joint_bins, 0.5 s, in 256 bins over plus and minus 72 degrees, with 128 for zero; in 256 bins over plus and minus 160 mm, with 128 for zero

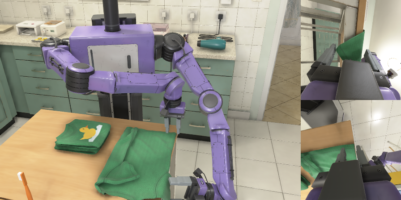R joints 89 -24 78 81 -62 -92 -30, 271 228 833, 1 3 -100, 30 95 3, 35. L joints 52 31 74 36 63 -112 -11, 532 180 758, 11 -97 23, -3 22 97, 92. Torso joints 701. Base. Camera 1202 82 1504, -87 5 -49, 7 100 -2

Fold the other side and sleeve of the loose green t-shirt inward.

120 128 129 126 122 124 129 94 139 139 123 141 121 136 129 203 129 128 128 128
